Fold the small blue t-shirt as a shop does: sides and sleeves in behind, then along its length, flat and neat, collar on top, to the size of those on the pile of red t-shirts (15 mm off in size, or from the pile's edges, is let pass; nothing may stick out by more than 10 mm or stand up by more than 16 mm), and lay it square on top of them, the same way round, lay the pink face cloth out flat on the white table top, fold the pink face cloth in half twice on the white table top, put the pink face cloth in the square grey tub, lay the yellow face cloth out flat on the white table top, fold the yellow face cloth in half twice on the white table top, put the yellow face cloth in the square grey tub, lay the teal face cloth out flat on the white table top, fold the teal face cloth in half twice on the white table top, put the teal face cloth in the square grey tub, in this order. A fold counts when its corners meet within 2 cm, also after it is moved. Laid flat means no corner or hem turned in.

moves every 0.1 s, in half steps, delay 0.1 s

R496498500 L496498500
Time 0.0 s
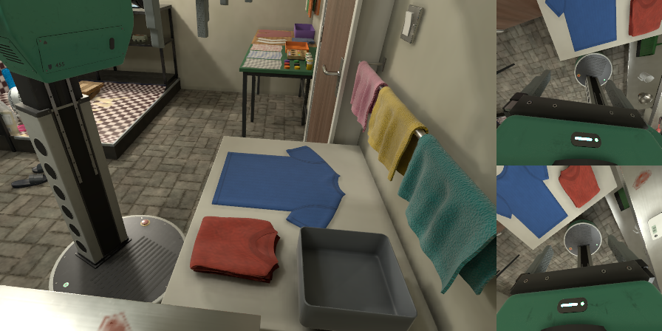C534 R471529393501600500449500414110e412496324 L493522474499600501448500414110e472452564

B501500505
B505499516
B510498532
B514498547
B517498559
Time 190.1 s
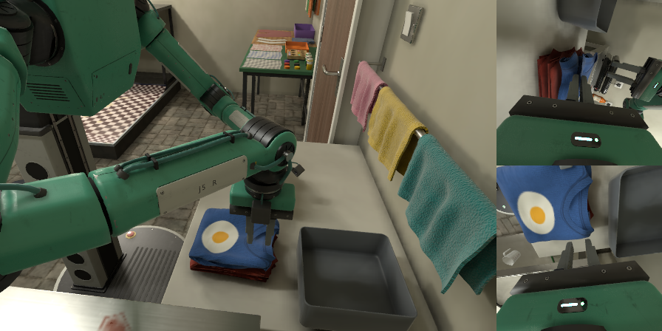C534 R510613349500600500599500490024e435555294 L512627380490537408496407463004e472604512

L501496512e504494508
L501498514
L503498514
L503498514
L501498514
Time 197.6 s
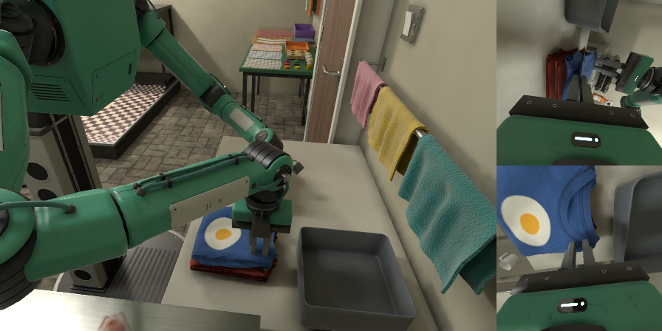C534 R510626354500600500599500490014e437561297 L512627384490537408496407463004e471604516

R500516502
R498514502
R498512502
hold
hold
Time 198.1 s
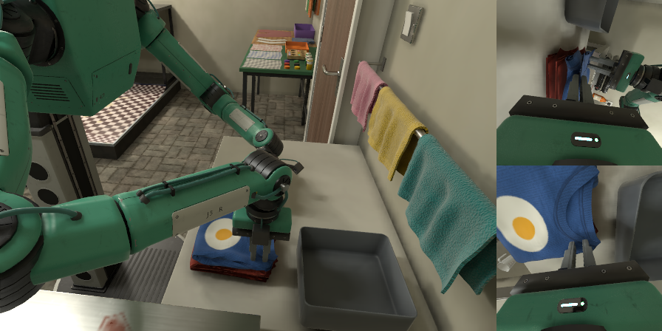C534 R511631354500600500599500490014e437563298 L512627384490537408496407463004e471604516

R498502502
hold
L498498502500500500510
L498494500500500500509
L498492500500500500507
L498490502
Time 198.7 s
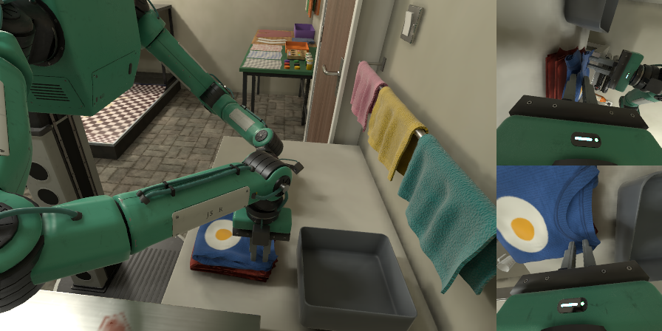C534 R511631354500600500599500490014e437563298 L512627384490538408496407463013e471603516

L498492508
L501494516
L501496524
L501498532
R498500502 L502496538
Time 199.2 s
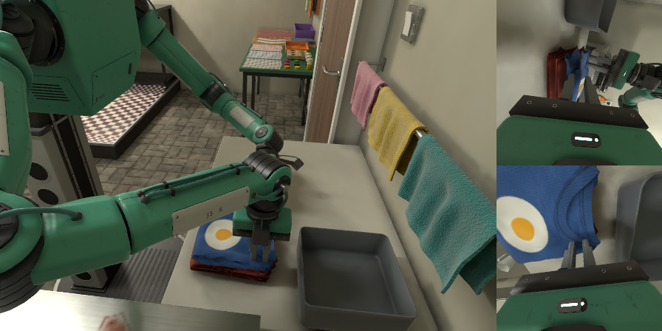C534 R511631354500600500599500490014e437563298 L512626388490538408496407463020e471603518

R498486502 L504496540
R498470502 L506496540
R498456500 L503494532
R496446498 L503496526
R492442494e500472490 L501498516
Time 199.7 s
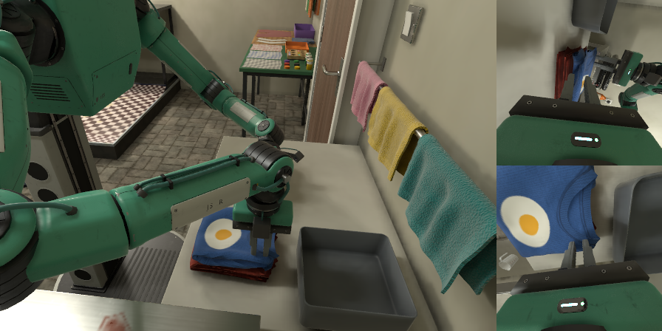C534 R511626354500600500599500490014e437561297 L514625396490538408496407463020e470603526

R485446487
R485452483
R485464485
R492478490
hold
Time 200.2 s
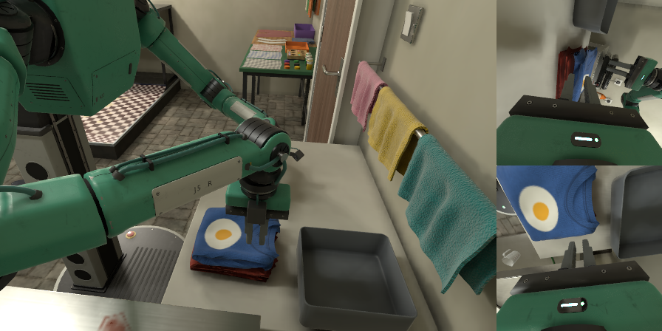C534 R508613350500600500599500490014e434555294 L514625398490538408496407463020e469603527

R498498502
hold
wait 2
L494484494506500498495
L491470482514500497488e538468496
L489468470520500497500e549458484
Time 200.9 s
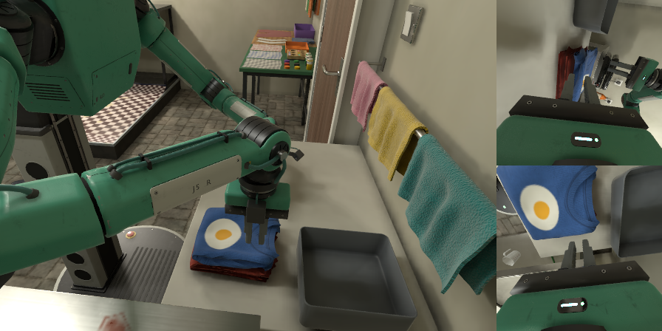C534 R508613350500600500599500490014e433555293 L514625398490538408496407462020e470602527

L488476462524500499500e551458470
L486486457526500499500e546460456
L488498454526500497493e540466446
L492508460522500497500e530474447
L495512468518500497500
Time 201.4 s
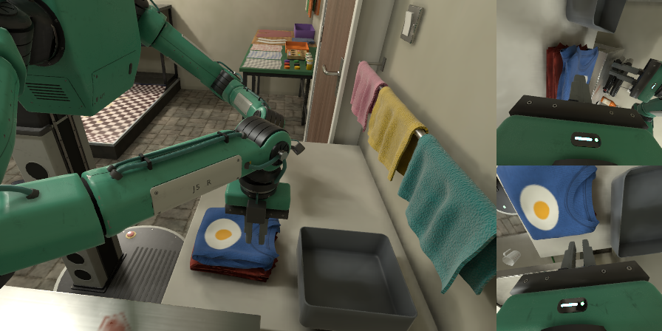C534 R508613350500600500599500490014e433554293 L511620387491558419494418443000e482592519

L497512482
L496514494504500500500
L498516502
L498518502
L498520502
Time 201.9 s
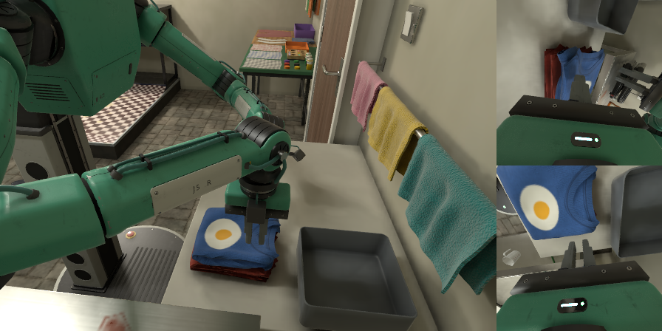C534 R508613350500600500599500490014e433555293 L510624382492564424493424436000e484590512

L498520502
L498518502
L498514502
hold
hold
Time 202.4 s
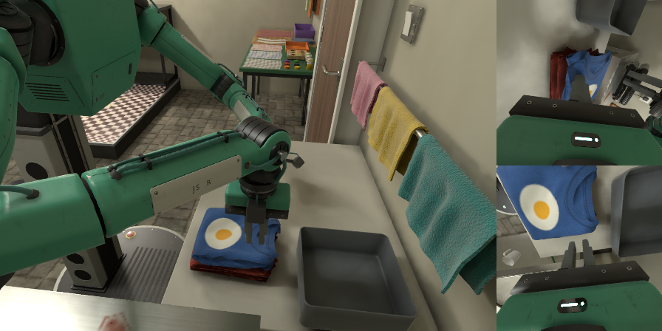C534 R508613350500600500599500490014e433555293 L510629382492564424493423436000e483592512

hold
R496494504500504500500 L498482502
R496490506500506500506 L498464504
R496488508500508500500 L498454504
R494486508498510500507 L498454506504504498510
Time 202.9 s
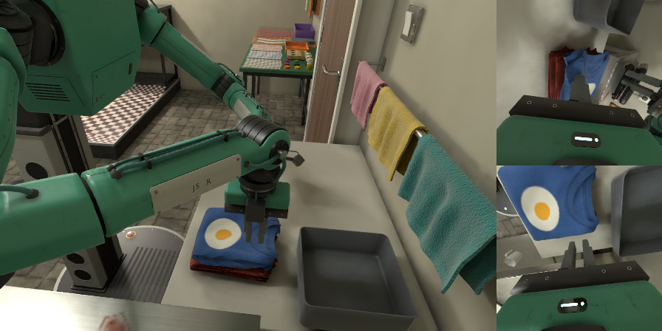C534 R507612350500600500599500488017e433554293 L510626382492564424494423436000e484591512

R492484510498512500500 L498460508510510494508
R495482512500512500505 L498462508514514489509
R495482512500514500500 L496464508517518487500e533452486
R493480512500516500505 L496464510519520485508e535446484
R493478512500516500500 L495464514519520485500
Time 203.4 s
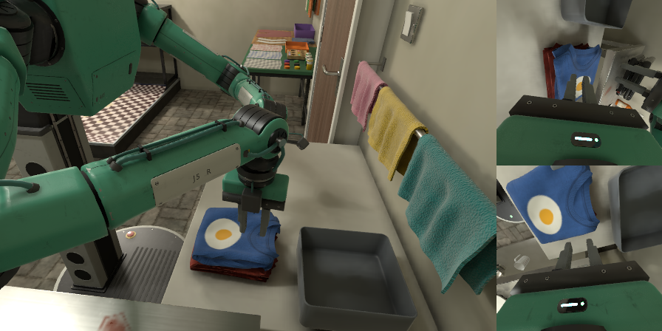C534 R506608352500600500597500477029e434554294 L510616384490572431482430430012e490583511

R493478514500516500506 L493466516521522485506
R493478514500516500500 L491468516521522485500
R493478514500516500505 L491470516521522485507
R493478514500516500500 L491474520521522485500
R493480514500516500505 L489476523521522485506
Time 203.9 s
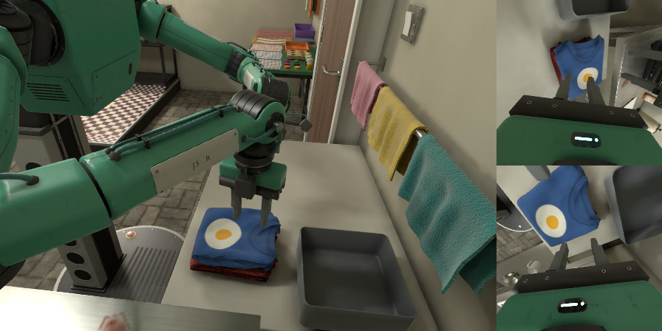C534 R505603355500600500593500463045e435553294 L509608387489585448459448425032e497570507

R493480514500516500500 L489478523521520487500
R493480512500516500504 L487482523519520487505
R493480512500514500500 L487486523517518487500
R495482512500512500500 L489490523517518487500
R495484512500512500500 L489492523518516489500
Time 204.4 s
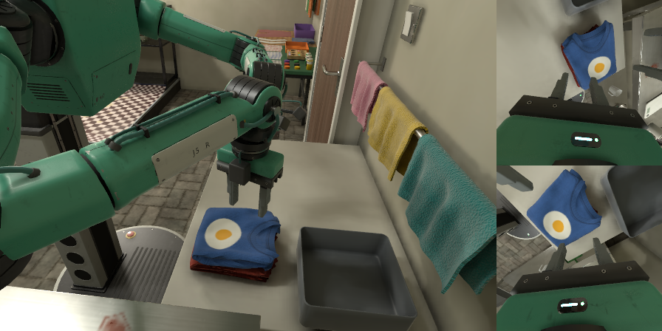C534 R503599358500600500587500451054e436553294 L507604392492593464441467426043e501560504

R494486510500512500506 L489494521514514489507
R494486508498510500500 L489496517512512491500
R496488506498508500500 L491496514510510494500
L494496508
L498498506502502498500
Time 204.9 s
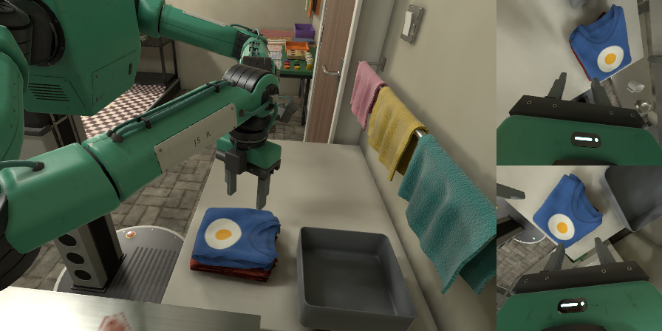C534 R502595360500600500581500442060e438552295 L504603397497598478429483432050e502554502

hold
L498498502
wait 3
L496498500
hold
hold
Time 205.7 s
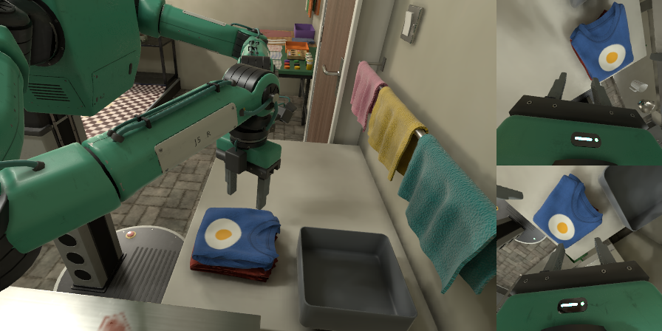C534 R502595360500600500581500441060e438552295 L504603398498598479428484432050e502554502

hold
R503494512502504496500 L503496516498496498500
R507492520506508494500 L507494530498494496500
R511492528506510492500 L512492540498492494500e502492540
R513492531506510490500 L514492543496492492500e500492548
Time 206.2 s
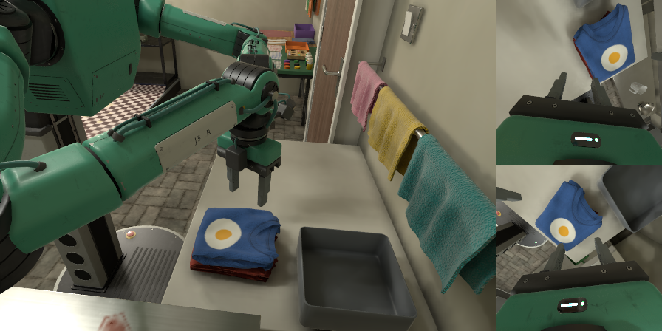C534 R504594362502600502579499438060e438553295 L505602401500598478430485430050e502554505

R514490533507512488500 L516492549496490490500
R516488535509516488500 L516492553496488490500
R520488537509518488500 L519490557496488490500
R522488541509516486496 L523490559493488488500
R524490545509518484500 L527488563493486488500
